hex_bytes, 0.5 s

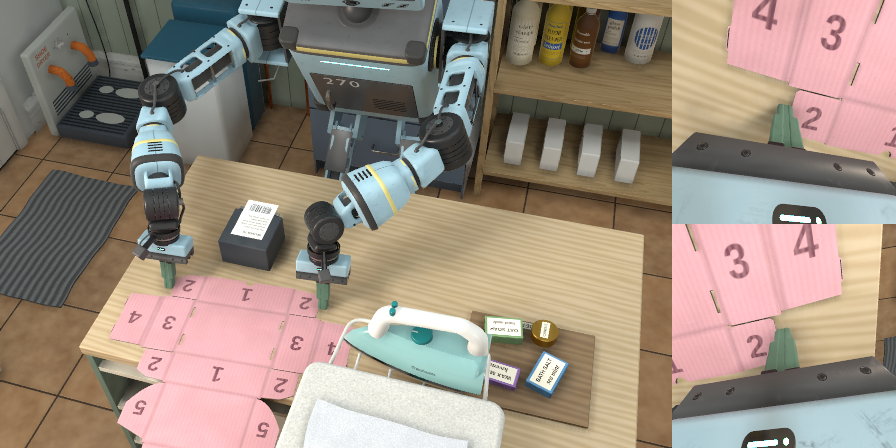R -432 1349 1098, -7 97 -25, -98 -1 21, 0. L -80 1349 1028, -5 97 -25, -98 0 19, 0. Base. Camera 1363, -3 73 68, 100 4 0

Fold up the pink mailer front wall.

7BB4657F97FA7507CCFFF7334617D181274A790FFF7FE802803
